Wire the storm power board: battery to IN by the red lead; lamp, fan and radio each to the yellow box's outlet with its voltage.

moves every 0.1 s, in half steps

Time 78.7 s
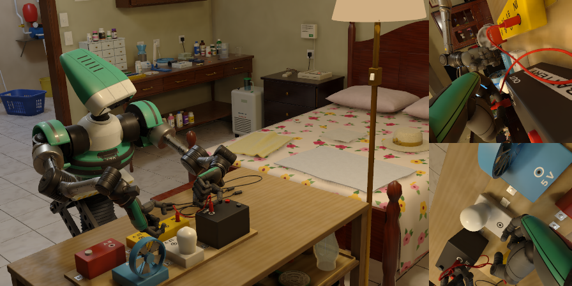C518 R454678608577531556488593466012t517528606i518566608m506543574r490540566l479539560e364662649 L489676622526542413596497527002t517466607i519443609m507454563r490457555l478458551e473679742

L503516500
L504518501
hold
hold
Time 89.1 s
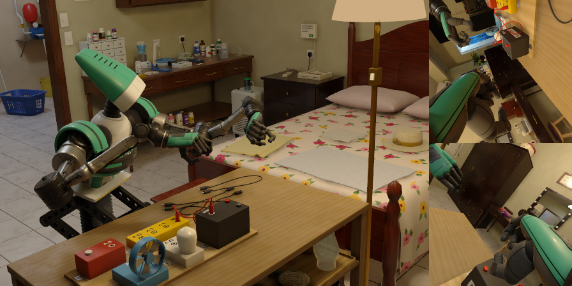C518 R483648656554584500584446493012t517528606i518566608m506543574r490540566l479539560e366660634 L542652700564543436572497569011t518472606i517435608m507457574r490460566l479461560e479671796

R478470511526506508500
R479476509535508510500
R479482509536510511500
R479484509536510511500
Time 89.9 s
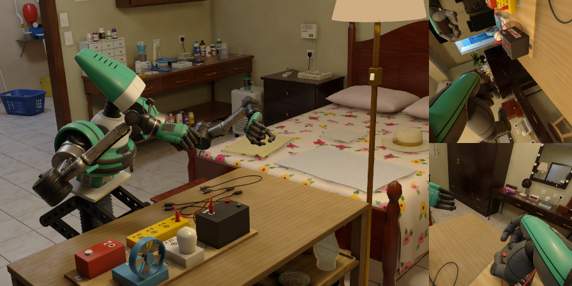C518 R474641661544583534587470460012t517528606i518566608m506543574r490540566l479539560e365657633 L542652700564542436572497569011t518472606i517435608m507457574r490460566l479461560e479671796

R481496509535512513500
R480498511534512514500
R480500511534514514500
R481500509534514514500
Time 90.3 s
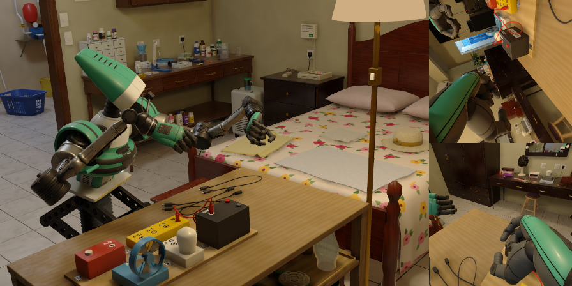C518 R470641664540577550584490447012t517528606i518566608m506543574r490540566l479539560e363656633 L542652700564542436572497569011t518472606i517435608m507457574r490460566l479461560e479671796

R483502510533514516500
R483502510533514516500
R483502510533514516500
R483504510532516517500
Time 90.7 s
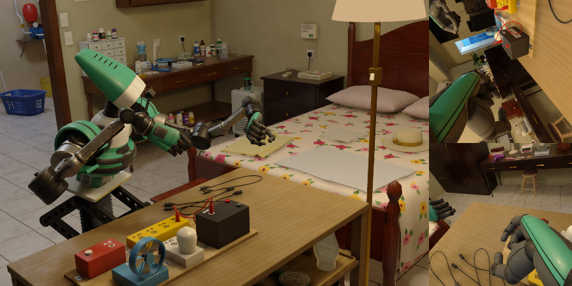C518 R466641667539567563577513438012t517528606i518566608m506543574r490540566l479539560e362656633 L542652700564542436572497569011t518472606i517435608m507457574r490460566l479461560e479671796

R483504510532516517500
R483504510532516517500
R484506508531518519500
R484506508529518518500
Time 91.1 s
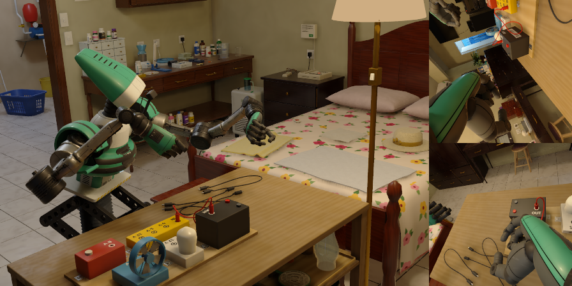C518 R463641669539558571568534435012t517528606i518566608m506543574r490540566l479539560e360655633 L542652700564542436572497569011t518472606i517435608m507457574r490460566l479461560e479671796

R485506511529518518500
R485506511528518520500
R485506511528518520500
R486508510528518520500
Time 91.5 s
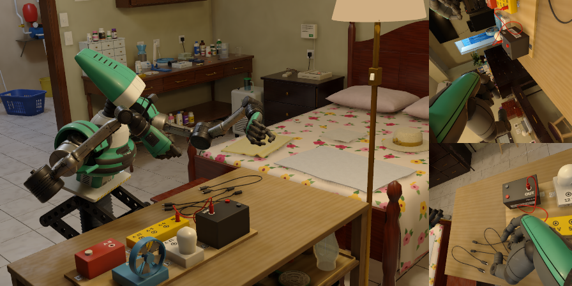C518 R460642671543547577550558436012t517528606i518566608m506543574r490540566l479539560e359654634 L542652700564542436572497569011t518472606i517435608m507457574r490460566l479461560e479671796

R486508510527520521500
R485508511525520523500
R486508512525520523500
R488510511525520523500
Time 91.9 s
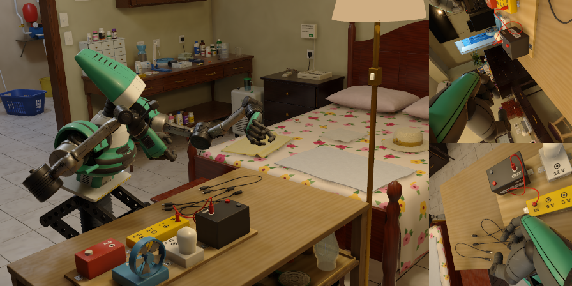C518 R458644673547540578533574442012t517528606i518566608m506543574r490540566l479539560e358654634 L542652700564542436572497569011t518472606i517435608m507457574r490460566l479461560e479671796

R488510511524520522500
R486508510523520523500
R486508512522522525500
R488508511522522525500
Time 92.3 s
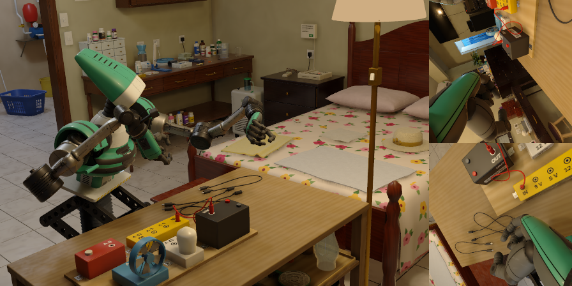C518 R455646675553535577511587453012t517528606i518566608m506543574r490540566l479539560e359654633 L542652700564542436572497569011t518472606i517435608m507457574r490460566l479461560e479671796

R489510512522522525500
R489510512520522524500
R489510512519522525500
R489510512519522525500
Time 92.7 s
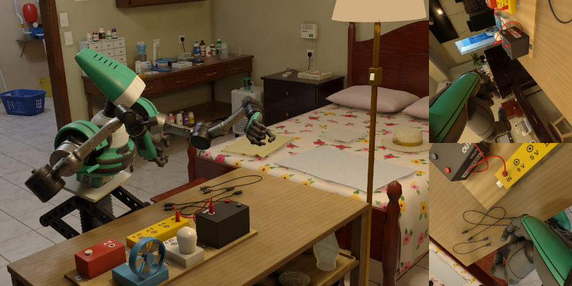C518 R453648678560534572485594468012t517528606i518566608m506543574r490540566l479539560e360654633 L542652700564542436572497569011t518472606i517435608m507457574r490460566l479461560e479671796

R490510510518524527500
R490510510518524527500
R490510510515522528500
R490510510515522528500
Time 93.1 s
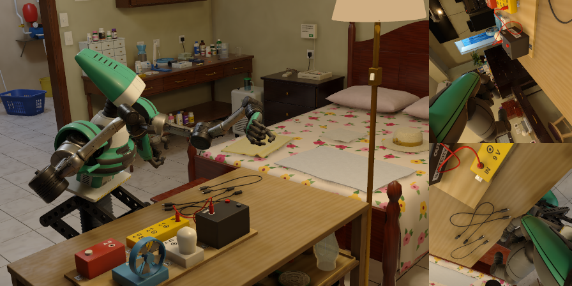C518 R451650680565538565463591484012t517528606i518566608m506543574r490540566l479539560e363655633 L542652700564542436572497569011t518472606i517435608m507457574r490460566l479461560e479671796

R492510511515524528500
R492510511512524528500
R493510510512524528500
R495510511512524528500
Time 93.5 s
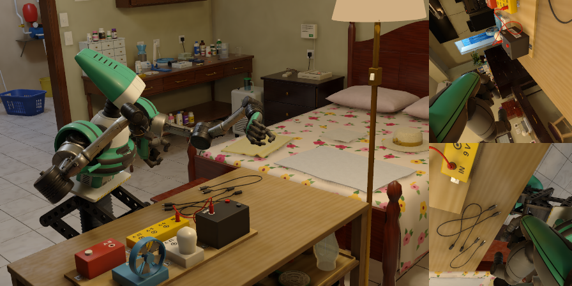C518 R449653681568546557444583500012t517528606i518566608m506543574r490540566l479539560e367655633 L542652700564542436572497569011t518472606i517435608m507457574r490460566l479461560e479671796

R495510511509526529500
R495510511509526529500
R496512509509524529500
R496512509508524530500
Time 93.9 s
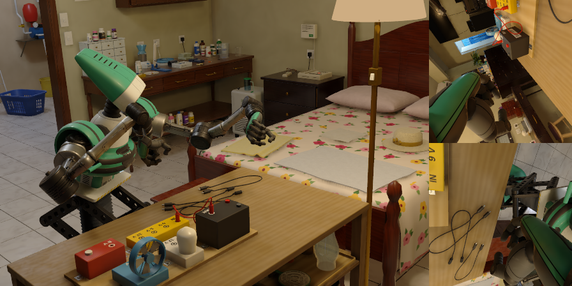C518 R449656683567556548430569518012t517528606i518566608m506543574r490540566l479539560e371656633 L542652700564542436572497569011t518472606i517435608m507457574r490460566l479461560e479671796

R497512510505524531500
R497512510505526531500
R499512509506526529500
R499514509504524530500
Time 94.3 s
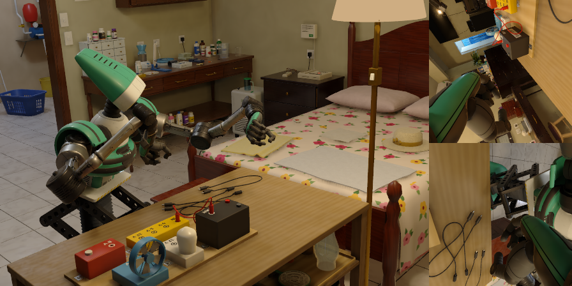C518 R448659685561569539421551534012t517528606i518566608m506543574r490540566l479539560e376656634 L542652700564542436572497569011t518472606i517435608m507457574r490460566l479461560e479671796

R499514509504524530500
R500514510501526530500
R500514510501526530500e518494503
R501514508501524530500
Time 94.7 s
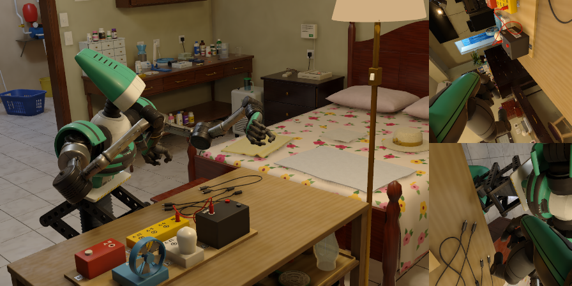C518 R447663686551581529420533549012t517528606i518566608m506543574r490540566l479539560e381656634 L542652700564543436572497569011t518472606i517435608m507457574r490460566l479461560e479671796

R503514507501524530500
R503516507498524530500
R504516508498524530500
R504518508496524529500
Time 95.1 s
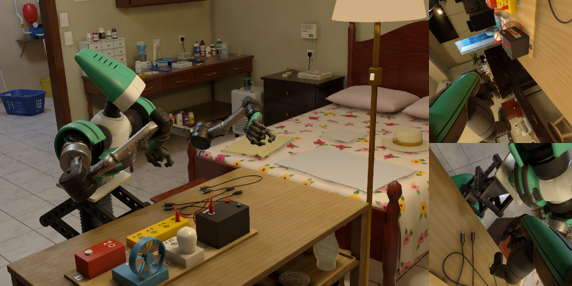C518 R447666687538590522423518561012t517528606i518566608m506543574r490540566l479539560e386656635 L542652700564543436572497569011t518472606i517435608m507457574r490460566l479461560e479670796

R504518508496526529500
R505518506495526531500
R505520506495524531500
R505522506494524530500
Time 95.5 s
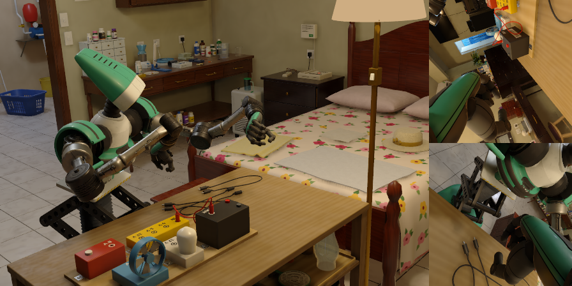C518 R448671688518598513435502576012t517528606i518566608m506543574r490540566l479539560e391656637 L542652700564542436572497569011t518472606i517435608m507457574r490460566l479461560e479670796

R508522506492524529500
R508522506491524530500
R508522506491522530500
R509524504491524530500
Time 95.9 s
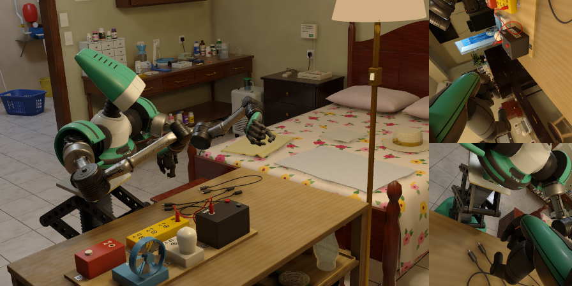C518 R449676689497600505449494586012t517528606i518566608m506543574r490540566l479539560e395657639 L542652700564542436572497569011t518472606i517435608m507457574r490460566l479461560e479670796

R509524504492522526500
R506516502496514517500
R502506501498504506500
hold
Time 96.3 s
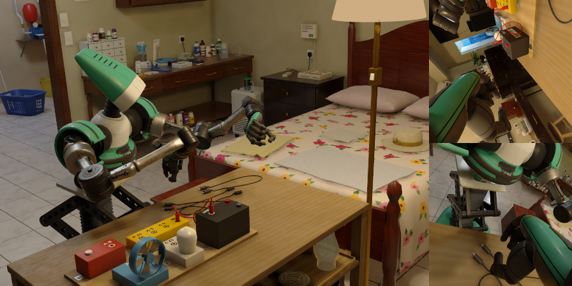C518 R450679689484599502459492591012t517528606i518566608m506543574r490540566l479539560e398658640 L542652700564543436572497569011t518472606i517435608m507457574r490460566l479461560e479670796

hold
hold
hold
R504512501495510511500
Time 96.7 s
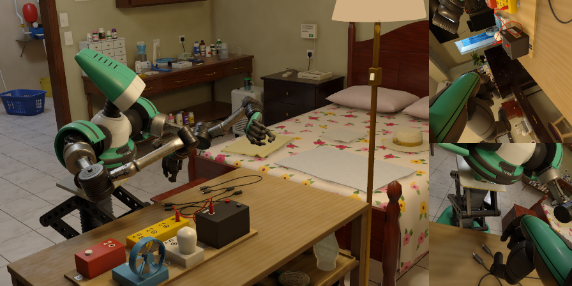C518 R450679689484599502459492591012t517528606i518566608m506543574r490540566l479539560e398658640 L542652700564542436572497569011t518472606i517435608m507457574r490460566l479461560e479670796

R509524501490520525500
R512532504488524531500
R515536503488522531500
R514540500486522530500
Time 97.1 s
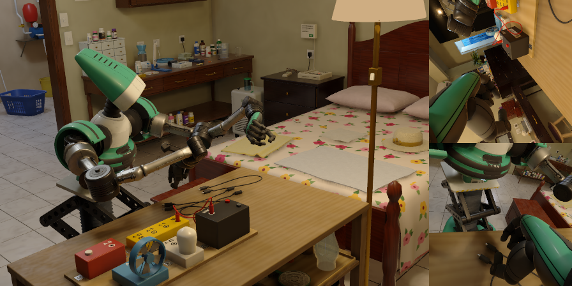C518 R452686690463593498476493597012t517528606i518566608m506543574r490540566l479539560e402659642 L542652700564543436572497569011t518472606i517435608m507457574r490460566l479461560e479670796

R514542500488522528500
R513544499487520525500
R513546499488516524500
R511548498491510516500
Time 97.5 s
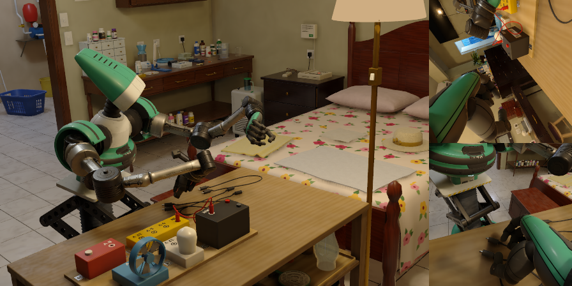C518 R454695689446584496490499600012t517528606i518566608m506543574r490540566l479539560e406662645 L542652700564543436572497569011t518472606i517435608m507457574r490460566l479461560e479670796

R510548497494506508500
R505530496
R501510498
hold
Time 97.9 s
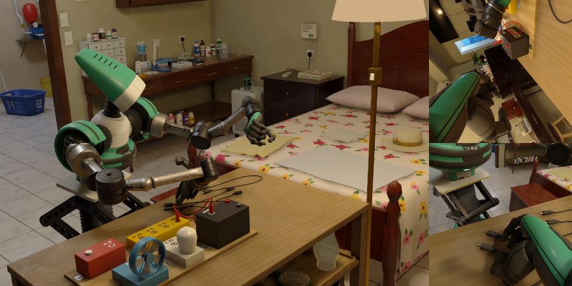C518 R455700689444583495492500600012t517528606i518566608m506543574r490540566l479539560e408664646 L542652700564543436572497569011t518472606i517435608m507457574r490460566l479461560e479670796

hold
hold
R500500500
R494502498
R483506496
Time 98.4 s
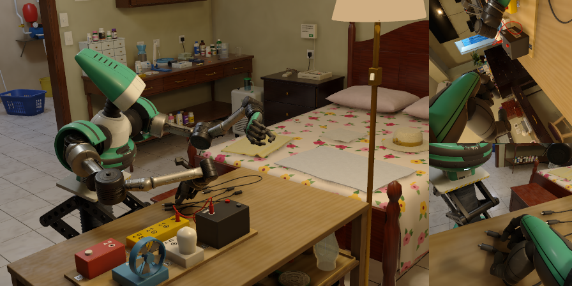C518 R454701689444583495492500600012t517528606i518566608m506543574r490540566l479539560e407664646 L542652700564542436572497569011t518472606i517435608m507457574r490460566l479461560e479670796

R475510494500498500500
R472514495500496500500
R473516496500496500500
R476518495
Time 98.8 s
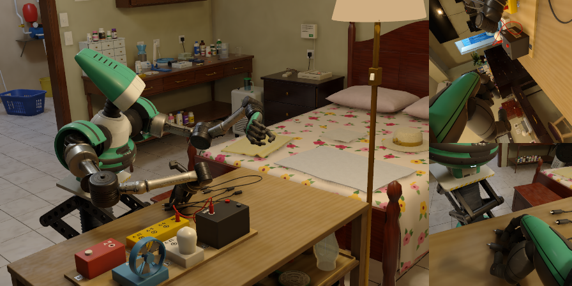C518 R448704688444583494490500599012t517528606i518566608m506543574r490540566l479539560e403665644 L542652700564542436572497569011t518472606i517435608m507457574r490460566l479461560e479670796

R482516497500498500500
R490516497
R494516498
R498514499
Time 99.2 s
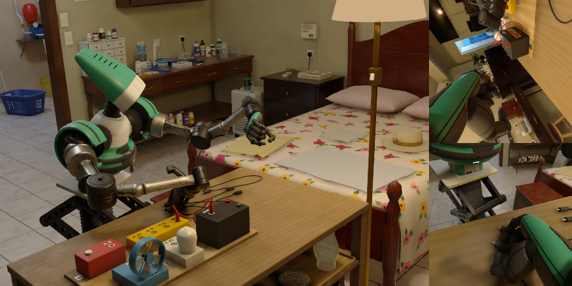C518 R446707687444583494489500599012t517528606i518566608m506543574r490540566l479539560e401667643 L542652700564542436572497569011t518472606i517435608m507457574r490460566l479461560e479670796

R500512500
R500510500
R499508502
R499508502
